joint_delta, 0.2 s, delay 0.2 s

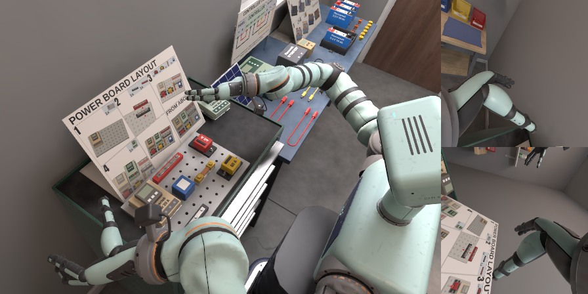R joints 80 59 -47 117 52 -46 16, 554 -40 290, 88 16 -44, 6 89 44, 81, tips 13 -10 103, 18 89 104, 3 90 105. L joints -6 110 55 116 -140 102 -50, 445 409 407, 95 -21 -23, -10 -90 43, 81, tips 13 10 103, 18 -89 104, 3 -89 105. Torso joints 267. Base. Camera 221 463 830, 28 -56 -78, -83 -55 10

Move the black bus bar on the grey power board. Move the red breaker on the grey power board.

R440499521493750337574500t500500500i500500500m500500500 L501501501499500502498500 T499 B500500500
